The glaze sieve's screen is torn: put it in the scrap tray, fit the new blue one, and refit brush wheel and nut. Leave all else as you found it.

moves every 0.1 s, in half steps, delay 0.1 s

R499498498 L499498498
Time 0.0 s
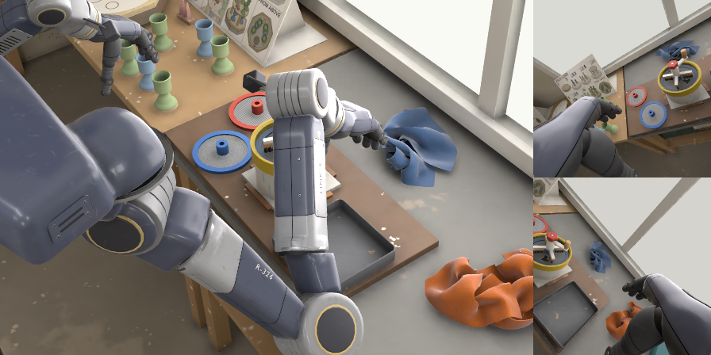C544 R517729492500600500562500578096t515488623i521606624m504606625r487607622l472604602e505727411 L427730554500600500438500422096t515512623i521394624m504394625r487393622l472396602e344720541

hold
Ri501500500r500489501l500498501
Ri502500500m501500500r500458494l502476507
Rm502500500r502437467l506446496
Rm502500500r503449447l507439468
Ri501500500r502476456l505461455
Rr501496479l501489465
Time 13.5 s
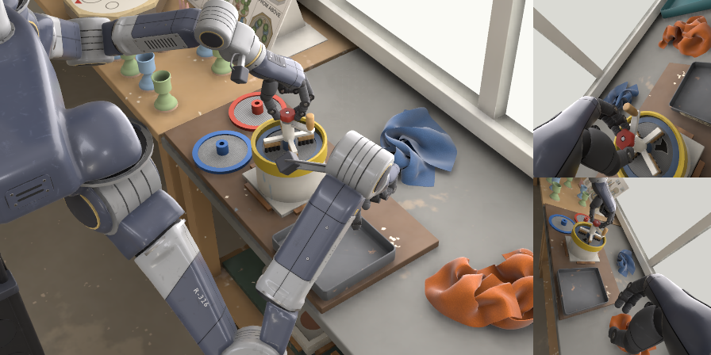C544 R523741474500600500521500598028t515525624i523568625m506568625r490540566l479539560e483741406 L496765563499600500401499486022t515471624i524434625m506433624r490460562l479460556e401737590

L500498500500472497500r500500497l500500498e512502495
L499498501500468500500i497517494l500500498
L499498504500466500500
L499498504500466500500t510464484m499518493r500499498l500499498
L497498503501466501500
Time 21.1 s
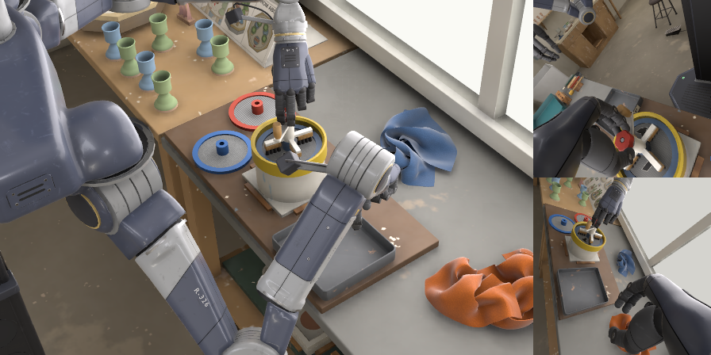C544 R523741474500600500521500598028t515525624i523568625m506568625r490540566l479539560e483740405 L495765563500600501488499599022t515472624i523436625m506434625r490460563l479461557e423709594

L499498501499394499500t502479493i499510497m500513495r500500497l500500498e414494538
L499498501501404499500t503475491i498512496m500515494r500500497l500500498e435468530
L497498503501420499500l500500498
L497498503500430497500r500499497l500499498e477450514
L497498500500434500500l500499498e495436509
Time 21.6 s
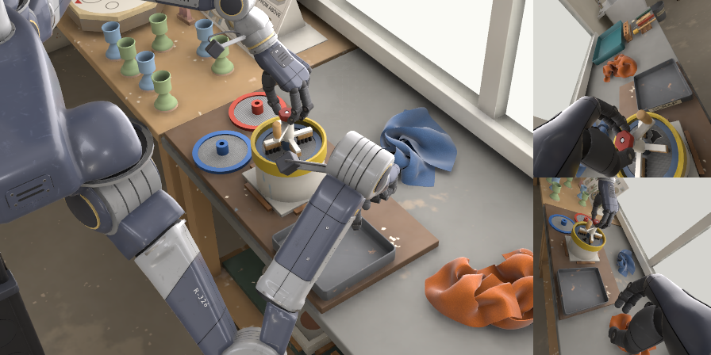C544 R523741474500600500521500598028t515525624i523568625m506568625r490540566l479539560e483740405 L495765563500600500416500554022t515472624i523436625m506434625r490460559l479460553e403704604

L497498500500436500500m499514494e510430501
L497498500500440500500t502477492i499511496r499499499l500499499
L496498499500440500500t503476491l500499499
L496498499500434500500t503476492r500499499
Re501500501 L497498500500422500500t503475491r500498499e539518487
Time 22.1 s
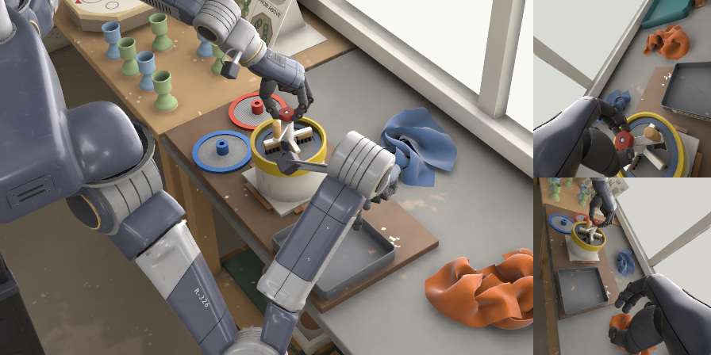C544 R523741474500600500521500598028t515525624i523568625m506568625r490540566l479539560e483740405 L495765563500600500400500492022t515472624i524436625m505434625r490458556l478459551e406693604

L497498500500412500500m500515494
L497498500500402500500e577524465
L497498500500394500500
L497498500501390501500e592528443
L497498500501388501500e587528436
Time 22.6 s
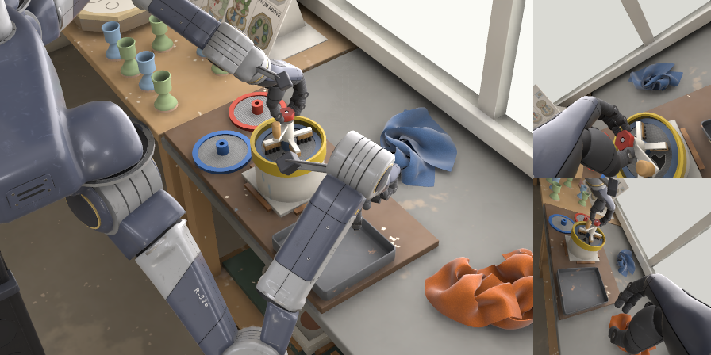C544 R523741474500600500521500598028t515525624i523568625m506568625r490540566l479539560e483740405 L496765563501600499439500421022t515472624i524436625m506434625r490457556l478459551e420698597

L497498500501388501500e581524431
L494498500499390501500t502478493i498510497m500513495e570504434
L493500499499392501500t502475492i498512497m500515494e563472436
L496500499501394501500e559456435
L496498499500410500500t502475491i498512496e543460447
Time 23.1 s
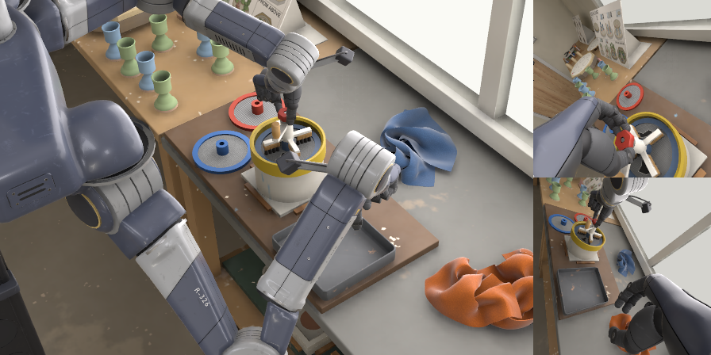C544 R523741474500600500521500598028t515525624i523568625m506568625r490540566l479539560e483740405 L496765563500600501547501412022t515472624i524436625m506434625r490457556l478459551e444697577

L496498499499430499500t502481494i498509497m499511496e529482462
L496500499499456499500t501494498i499503499m500504498
L496498499500480500500t500501500i500499500m500499500
L496498499500498500500t500502500i500498500m500498500
L496498499499516499500t500503500i500497500m500497500
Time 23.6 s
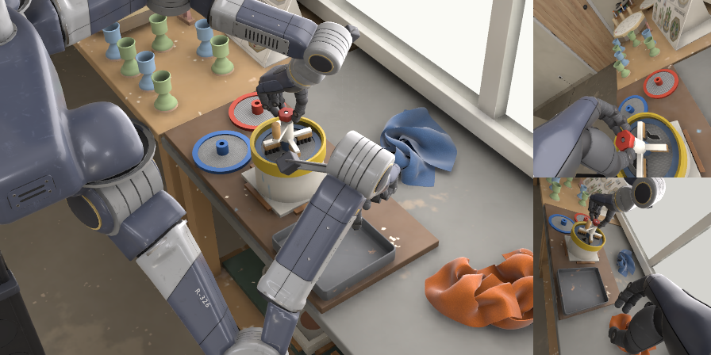C544 R523741474500600500521500598028t515525624i523568625m506568625r490540566l479539560e483740405 L496764563500600501576501435025t515474624i524435625m506433626r490457556l478459551e447695571

L497498500499554499500t500504500i500496500m500496500e491480519
L499498501500590500500t499504500i500495500m500496500r500502504l500500503
L496498502500606500500i499496500m500498500r500501503l500501503e467460543
L496500502500608500500t500501500i499498500r500502507l501502506
L497498500500608500500r500500504l500501504e450460552
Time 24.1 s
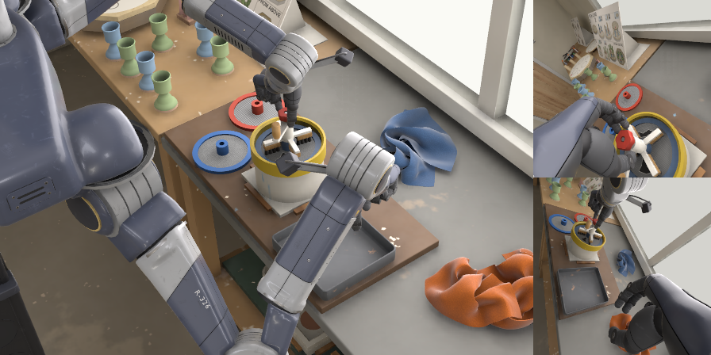C544 R523741474500600500521500598028t515525624i523568625m506568625r490540566l479539560e484741405 L496764563500600500506500400035t515479624i524428625m506428626r490459560l478460554e440687581

L497498500500608500500r500500504l500500503
L494500500500608500500r500500502l500500502e432464555
L496500499499608499500r500500502
L497498500499608499500e415474553
L496498502500606500500r500501501l501500501e424472539
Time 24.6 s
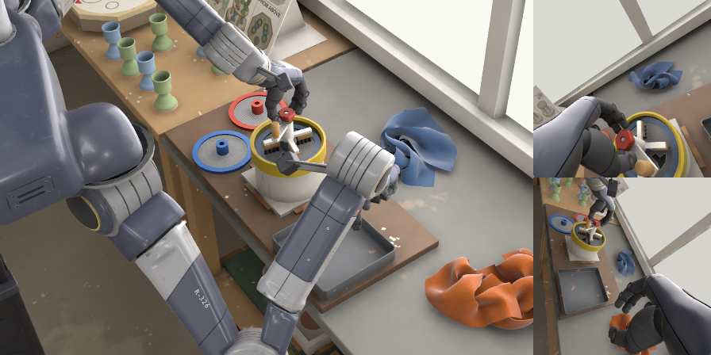C544 R523741474500600500521500598028t515525624i523568625m506568625r490540566l479539560e484741405 L495764563499600500423500436035t515478624i523428625m506428626r490459564l478460558e426679593

L497498503499586499500r500501501
L499498501499564499500e467478510
L500498500499554499500r500500501l500501501e490462493
L499498501499550499500
L500498503499546499500
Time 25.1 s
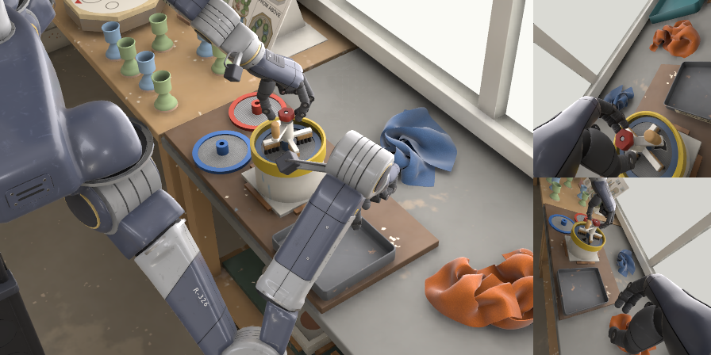C544 R523741474500600500521500598028t515525624i523568625m506568625r490540566l479539560e483740405 L495764563499600500400499501035t515478624i523428625m506428626r490460566l479461560e413671598

L500498503501542499500e484526515
L500498500501540499500
L497500500500540500500e461598537
L496500502500540500500
Re501500501 L496500502500548500500e478610515
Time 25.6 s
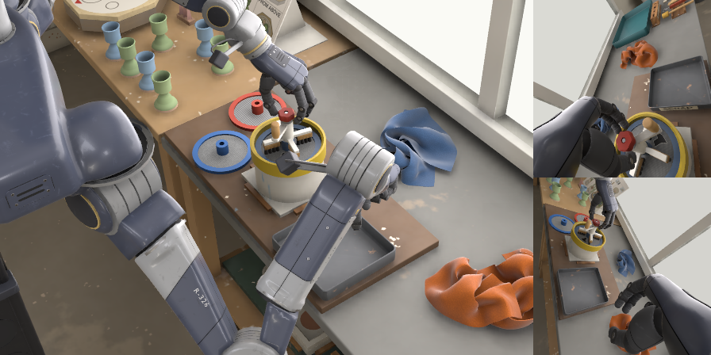C544 R523741474500600500521500598028t515525624i523568625m506568625r490540566l479539560e483740405 L495764563500600500408500539035t515478624i523428625m506428626r490460566l479461560e407680602

L499498499500566500500e490628502
L499498499500578500500e518622484
L499500501500590500500
L497502500501602501500t500499500i500501500m500502499
L499500499501608501500t500496500i500504500m500505499
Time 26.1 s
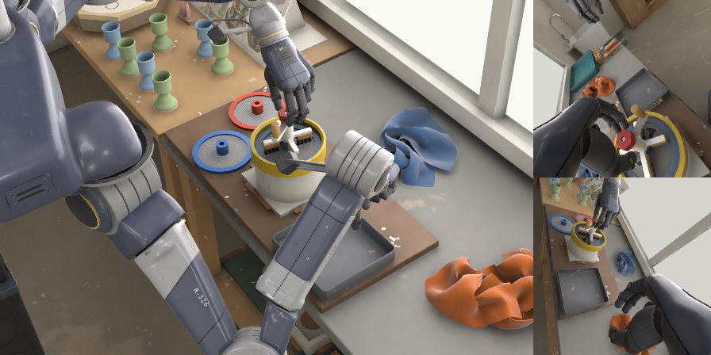C544 R523741474500600500521500598028t515525624i523568625m506568625r490540566l479539560e483740405 L495764564500600500465500594035t515478624i523428625m506429625r490460566l479461560e414709599

L499500499501608501500i500504500m500505500e609484439
L499498499500580500500i500504500m500504500
L499496499501542499500t500497500i500504500m500499500
L497496500503516500500t500501500i500504500m500498500
Lt500494499i500502499m500503499r500500499l500500499
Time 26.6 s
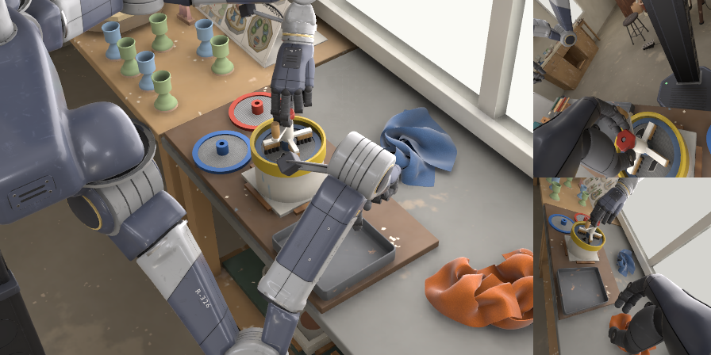C544 R523741474500600500521500598028t515525624i523568625m506568625r490540566l479539560e483740405 L496764563500600499524501597027t515475624i524433625m506432625r490460566l479461560e430707589

Lt501483496i499507498m500509498r500500497l501500498
Lt502474491i498512496m499514495l501500497
Lt502479494i499511497m499510497r500500497
Lt502483495r500500497l501500497
Lm500509497r500500497
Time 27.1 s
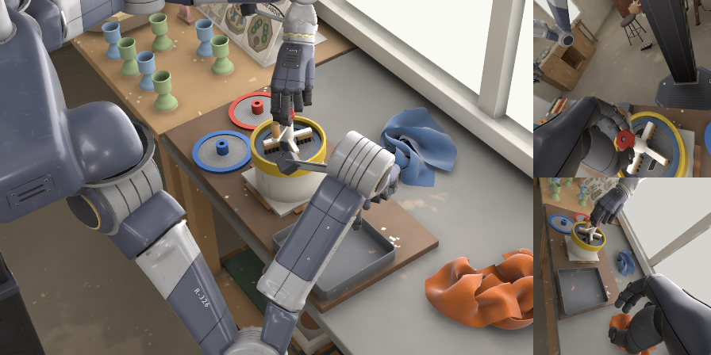C544 R523741474500600500521500598028t515525624i523568625m506568625r490540566l479539560e483740405 L496764563500600500524501597023t515472624i524434625m505435625r490460562l479461557e430707589

Lr500500497l501499498
Lt502482495r500500497l500500498
L497498500
Lr500499497l500500498
hold
L497498500500492500500
L497498500500470500500r499499499l500499499
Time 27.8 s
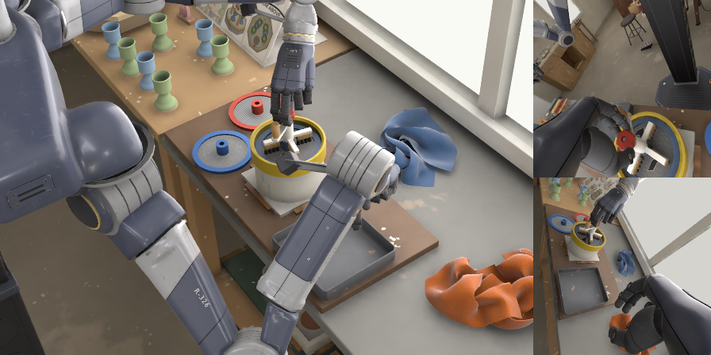C544 R523741474500600500521500598028t515525624i523568625m506568625r490540566l479539560e483740405 L496764563500600500523500597023t515473624i524434625m506435625r490459557l479461552e430707589

L497498500501442499500e444506538
L496498502501416499500
L496498502499398499500t502481494r500499499l500499499e405510549
L496498502499394499500t503478493i497512497m500510496
L497498500499398499500t503475491i497513496m500512495r500498499l500499499e427472534
